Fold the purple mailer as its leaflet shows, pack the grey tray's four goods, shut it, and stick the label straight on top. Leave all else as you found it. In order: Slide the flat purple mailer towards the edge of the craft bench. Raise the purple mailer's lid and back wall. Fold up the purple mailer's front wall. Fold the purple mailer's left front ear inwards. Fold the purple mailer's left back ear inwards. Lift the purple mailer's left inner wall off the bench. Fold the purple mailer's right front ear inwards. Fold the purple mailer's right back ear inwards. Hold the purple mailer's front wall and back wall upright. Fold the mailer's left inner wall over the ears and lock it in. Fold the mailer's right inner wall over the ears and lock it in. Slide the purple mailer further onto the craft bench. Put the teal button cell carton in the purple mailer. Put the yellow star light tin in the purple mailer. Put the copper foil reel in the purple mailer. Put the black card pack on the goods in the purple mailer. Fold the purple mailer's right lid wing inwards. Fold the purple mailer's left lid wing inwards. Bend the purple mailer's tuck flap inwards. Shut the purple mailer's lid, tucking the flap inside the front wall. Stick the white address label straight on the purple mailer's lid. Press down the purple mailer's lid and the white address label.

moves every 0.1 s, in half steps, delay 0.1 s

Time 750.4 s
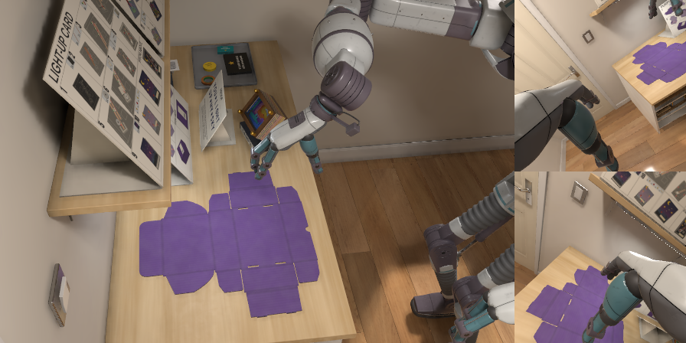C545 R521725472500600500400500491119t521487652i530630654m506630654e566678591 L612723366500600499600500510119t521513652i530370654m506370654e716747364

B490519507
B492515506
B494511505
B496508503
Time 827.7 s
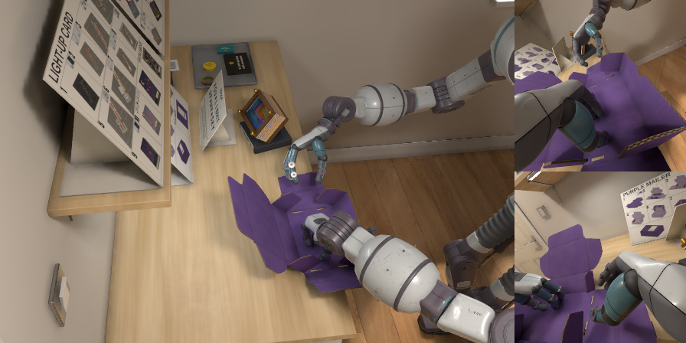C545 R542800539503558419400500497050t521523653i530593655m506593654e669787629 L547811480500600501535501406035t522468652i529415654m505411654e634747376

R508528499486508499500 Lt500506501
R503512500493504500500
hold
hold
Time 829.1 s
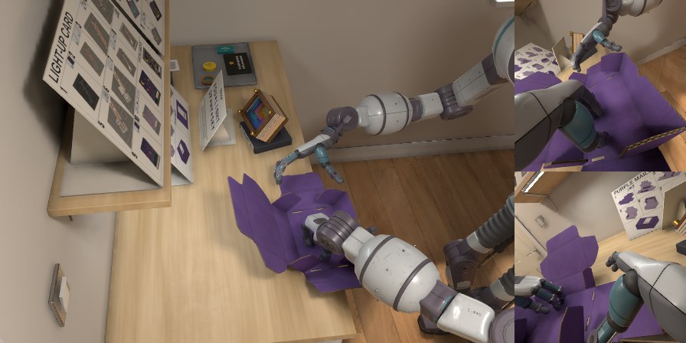C545 R543804538500550413400500500119t521459635i530655634m506655635e676790625 L547811480500600501535501406037t522469652i529413654m505410654e633747376

Rt501499498
hold
L502518497
L502522497
L502526497
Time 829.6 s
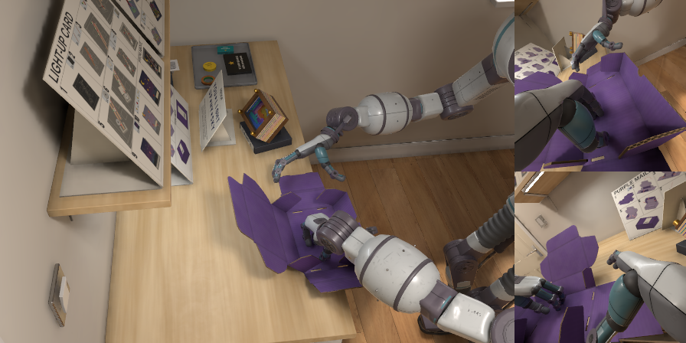C545 R543804538500550413400500500119t521456630i530660630m506660632e676790625 L547811480500600501535501406037t522469652i529413654m505410654e633747376

L501528496
hold
hold
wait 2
R481508491500488500500 L502528497
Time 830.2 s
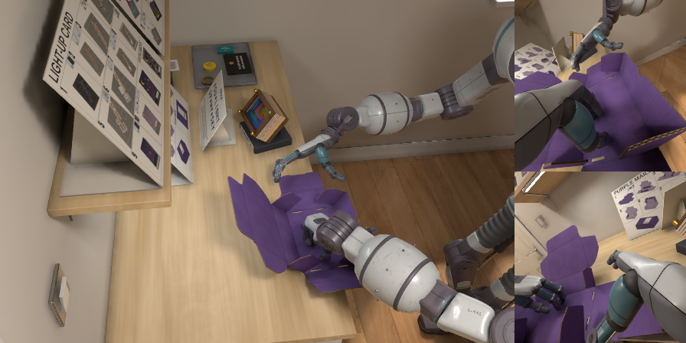C545 R543804538500550413400500500119t521456630i530660630m506660632e676790625 L547811480500600501535501406037t522470652i530414654m505410654e633748376

R466516485500476500500
R451522482500468500500
R447526478501464498500 L501530496
R446524476501462498500
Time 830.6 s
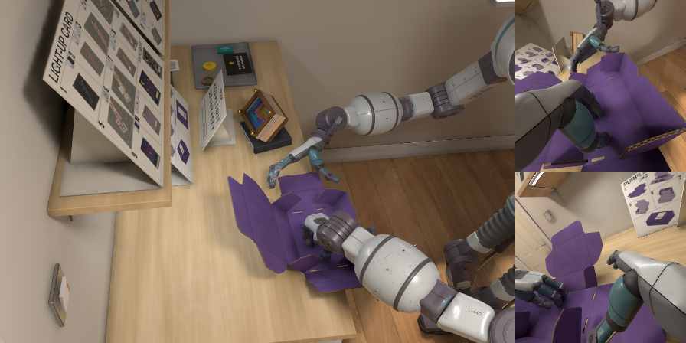C545 R539807536512550414401500486119t521456630i530660630m506660632e665789624 L547811481500600501535500406037t522470652i529414654m505411654e633748376

R450522471500464500500
R467518464500474500500
R487510453502488501500
R501506451
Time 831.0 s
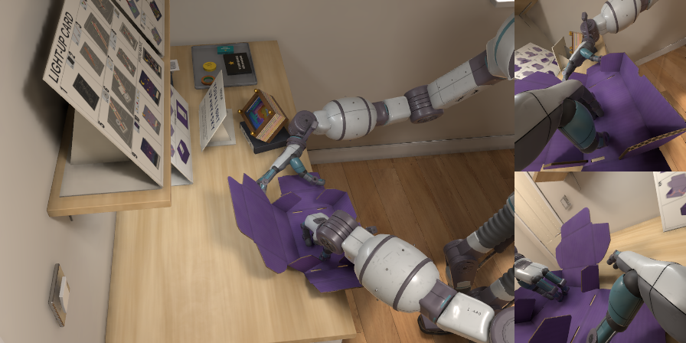C545 R531811530533549419407500463119t521456630i530660630m506660632e645787616 L547811481500600500535500406037t522470652i530414654m505411654e633748376

R508504451 L504528495
R515504462501500498500
R526502474
R537500487
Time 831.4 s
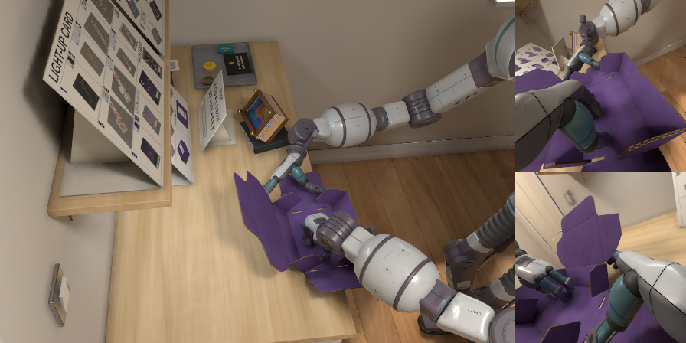C545 R533812521533550420408500462119t521456630i529660630m506660632e645789612 L547811481500600501535500406037t522470652i529414654m505411654e633748376

R542498501
R541498508
R541500508500500500500
R536502499500508500500
